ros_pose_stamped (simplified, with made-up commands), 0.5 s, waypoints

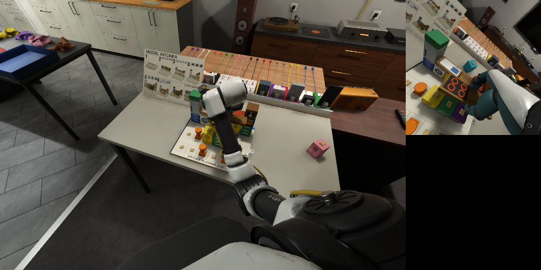R 493 -343 197, 0 1 -100, 75 -66 -1, 42, tips 15 19 124, 23 75 125, 6 78 126, -10 43 56, -22 41 51. Base. Head -24 50. Camera 62 -34 695, 58 -26 -77, -41 -91 0
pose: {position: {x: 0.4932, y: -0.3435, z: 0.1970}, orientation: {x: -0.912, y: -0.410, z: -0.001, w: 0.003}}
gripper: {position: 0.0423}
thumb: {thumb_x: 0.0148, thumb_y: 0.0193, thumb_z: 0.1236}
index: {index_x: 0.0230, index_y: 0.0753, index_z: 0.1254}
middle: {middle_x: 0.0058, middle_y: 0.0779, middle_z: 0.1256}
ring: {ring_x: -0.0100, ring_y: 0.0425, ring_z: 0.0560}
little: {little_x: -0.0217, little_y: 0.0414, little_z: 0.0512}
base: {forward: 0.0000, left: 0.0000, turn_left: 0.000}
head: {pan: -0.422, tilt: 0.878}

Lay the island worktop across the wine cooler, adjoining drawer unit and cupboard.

pose: {position: {x: 0.4943, y: -0.3166, z: 0.1223}, orientation: {x: -0.922, y: -0.387, z: -0.002, w: 0.003}}
gripper: {position: 0.0275}
thumb: {thumb_x: 0.0181, thumb_y: 0.0479, thumb_z: 0.1157}
index: {index_x: 0.0218, index_y: 0.0598, index_z: 0.1221}
middle: {middle_x: 0.0058, middle_y: 0.0609, middle_z: 0.1195}
ring: {ring_x: -0.0101, ring_y: 0.0428, ring_z: 0.0557}
little: {little_x: -0.0213, little_y: 0.0413, little_z: 0.0512}
base: {forward: 0.0001, left: 0.0000, turn_left: 0.000}
